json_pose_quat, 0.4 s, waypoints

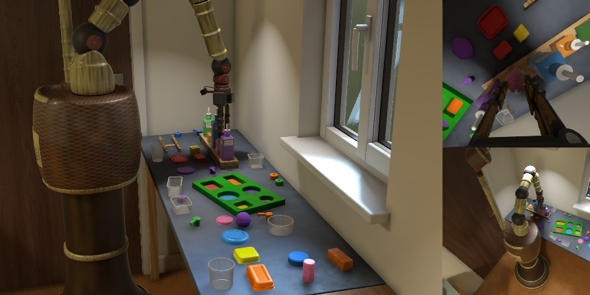R 569 65 906, 1 0 -100, 60 80 0, 40. Camera -247 -2188 1633, 32 89 -32, 94 -34 0
{"arm": {"position": [0.569, 0.065, 0.906], "rotation": [0.003, 0.318, 0.948, -0.001], "gripper": 0.040}}

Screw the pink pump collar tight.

{"arm": {"rotation": [0.002, -0.147, 0.989, -0.001]}}
